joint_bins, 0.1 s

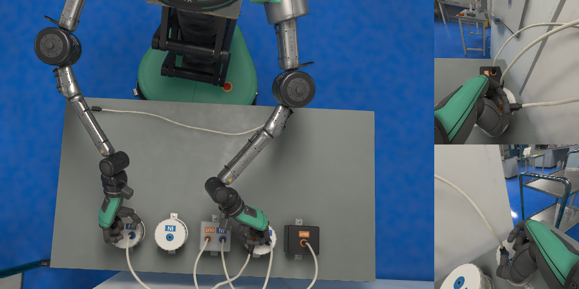R joints 79 20 -88 60 29 -40 124, 745 -43 139, 45 57 -69, 79 -61 1, 16, tips 17 25 107, 17 69 107, 6 43 75, -10 40 65, -22 39 59. L joints 74 25 -79 57 17 -84 157, 711 308 121, 70 14 -70, 20 -98 0, 0, tips 17 -40 105, 19 -50 107, 7 -44 66, -10 -42 59, -22 -41 53. Torso joints 282. Base. Camera 657 169 1474, -15 -1 -99, -19 98 2

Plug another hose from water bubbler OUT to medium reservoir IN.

128 133 128 135 127 126 129 40 128 128 128 128 128 128 128 128 128 128 128 128 128 128 128 129 128 127 128 129 128 129 1 128 128 128 128 128 128 128 127 128 128 128 128 128 128 128 128 128 128 128
